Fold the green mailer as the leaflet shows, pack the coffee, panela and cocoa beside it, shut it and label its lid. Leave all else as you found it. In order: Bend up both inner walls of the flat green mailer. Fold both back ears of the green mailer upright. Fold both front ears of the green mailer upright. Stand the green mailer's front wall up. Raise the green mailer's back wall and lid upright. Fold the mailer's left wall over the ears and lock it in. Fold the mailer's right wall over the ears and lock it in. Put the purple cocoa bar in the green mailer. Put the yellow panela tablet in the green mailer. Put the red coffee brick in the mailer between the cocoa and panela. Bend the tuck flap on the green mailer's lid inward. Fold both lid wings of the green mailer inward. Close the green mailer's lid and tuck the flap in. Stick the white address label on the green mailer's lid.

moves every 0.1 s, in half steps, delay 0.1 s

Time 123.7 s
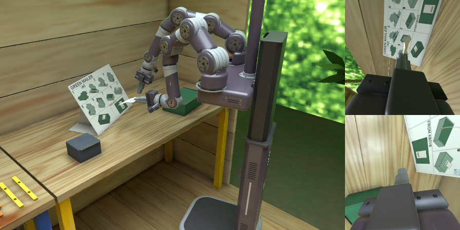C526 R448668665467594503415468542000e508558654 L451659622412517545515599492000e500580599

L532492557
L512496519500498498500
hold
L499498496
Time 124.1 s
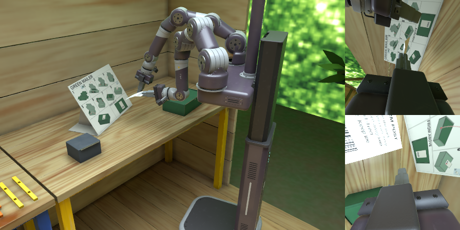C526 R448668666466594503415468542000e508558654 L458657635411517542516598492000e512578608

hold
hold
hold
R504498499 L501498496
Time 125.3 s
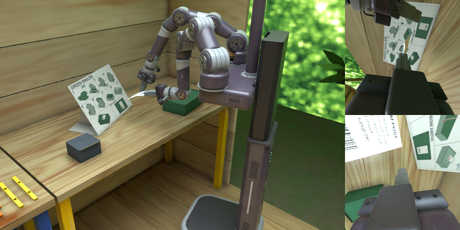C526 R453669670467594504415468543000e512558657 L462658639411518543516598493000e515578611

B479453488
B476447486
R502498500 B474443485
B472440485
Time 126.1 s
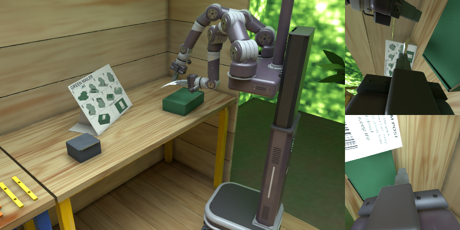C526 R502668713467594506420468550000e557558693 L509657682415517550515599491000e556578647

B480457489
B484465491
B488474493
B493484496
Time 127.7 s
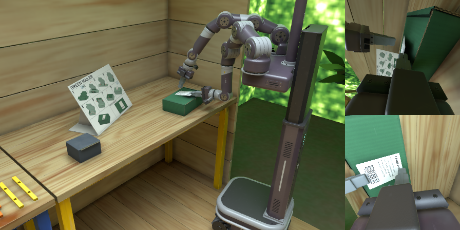C526 R509678708467594505421469553000e574569698 L530682695417517553514599491000e579603664

R499530496
R502520500
R502516500 L502498500500500500510
R502512499 L502496499
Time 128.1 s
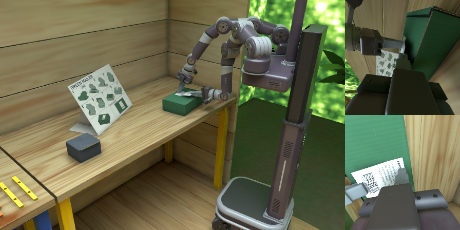C526 R508684707466594505421469553000e572576697 L530681695417517553514599490005e579603664

L502496500
hold
L498498500
hold
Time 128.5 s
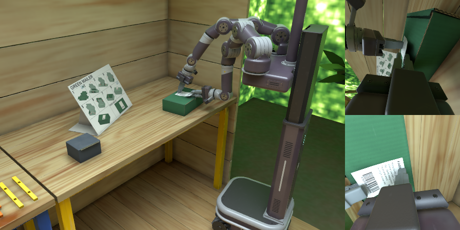C526 R508684707466594506421469553000e572577697 L530681696417517553514598490010e579602664

hold
L524496477
R504506499 L542492454
R504492499 L517488438
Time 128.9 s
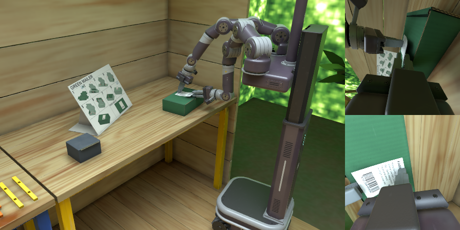C526 R508684707466594506421469553000e572577697 L533681692417518553515598490010e580602664

R510478494 L481482432
R532478479 L463478430
R552490465 L461478431502500500506
R541504473 L461480431
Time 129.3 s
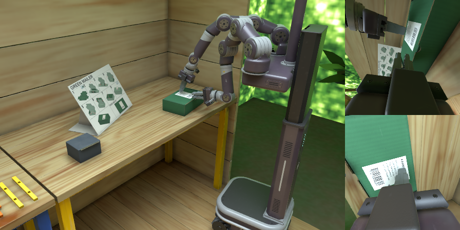C526 R513681704466594505421469553000e573572696 L529677678417518553515598490014e575599660

R517514490 L459482433500500502511
R504520499 L456484434
R500520500 L454486436500500500511
L454486436
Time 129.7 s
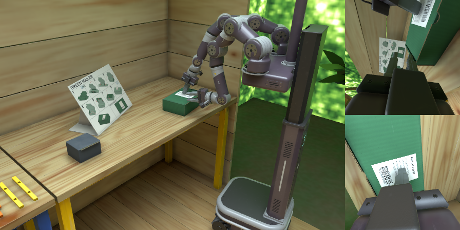C526 R516684702466594505421469553000e573571695 L520673664417518553515598490038e558597647

R502506499 L454486436500500502512
R502492499 L454486436
R510476494 L457486440
R529476482 L474490461
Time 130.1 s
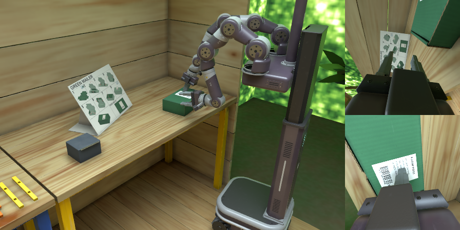C526 R517682702467594505421469553000e574569694 L508670649417518553515598490050e541594623

R549486468
R546500472498500500500
R526512486
R508520494500500500500
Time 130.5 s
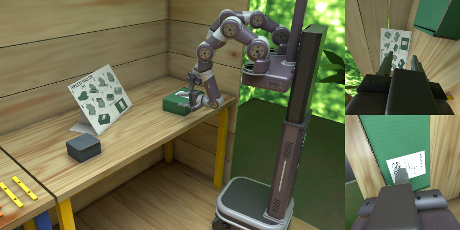C526 R524681697466594504421470553000e575565692 L508670647417517553514599491050e540593620

R500522498
R502514499
R504506499
R506484501502500500510
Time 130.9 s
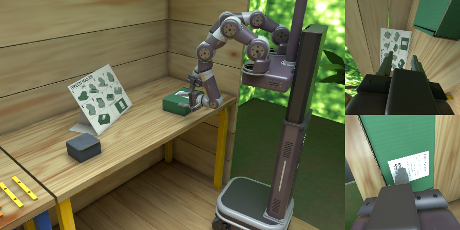C526 R524685697466594504421469553000e575568692 L508670647417517553514598491050e540593621

R511446507502500500506
R523428524502502500508
R542440549504502499500
R554460568507502497522
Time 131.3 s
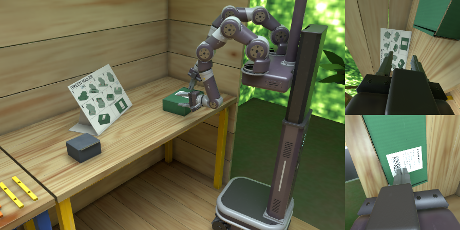C526 R527674700466594505421469553014e579560693 L507670647417517553515598491050e540593621

R558470576507502497500
R560474578507502496512
R560472578507504496500
R560472578507504496512
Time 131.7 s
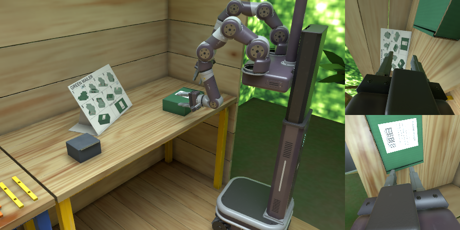C526 R539668717468594510421468553038e587552701 L508670647417517553514598491050e540593621

R560472578507502496500
R547478563505502495500
R523488532
hold
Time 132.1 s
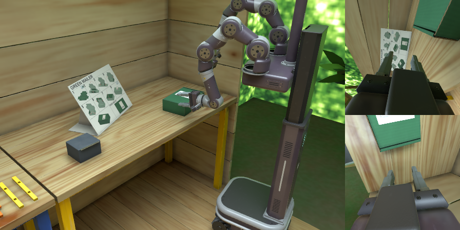C526 R550664731471595514422468553050e595546710 L508670647417517553514598490050e540593621

hold
hold
hold
hold
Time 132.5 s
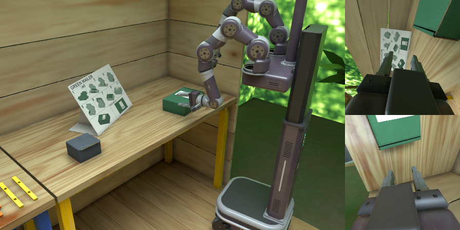C526 R549663731471595514422468553050e595547710 L508670647417517553515598491050e540593621

L501498502
hold
hold
hold
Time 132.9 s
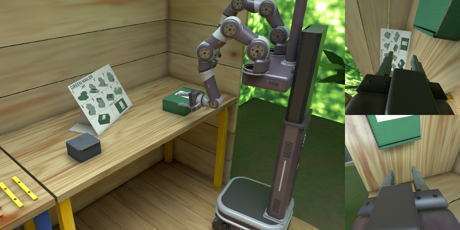C526 R549663731471595515422468553050e595547710 L507670647417517553515598490050e540593621

hold
hold
hold
hold
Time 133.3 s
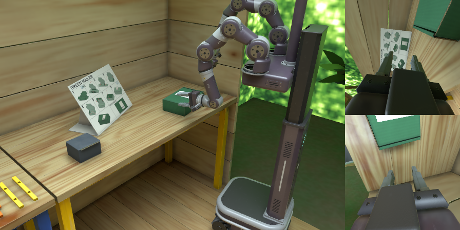C526 R550663731471595515422468553050e595547710 L508670647417517553515598490050e540593621

hold
hold
hold
hold
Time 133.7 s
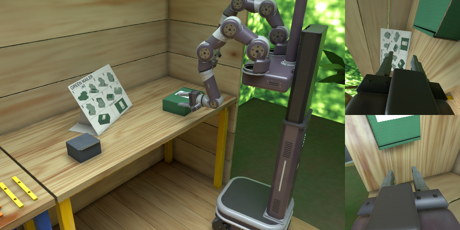C526 R549663731471595515422468553050e595547710 L507670647417517553515598490050e540593621

done
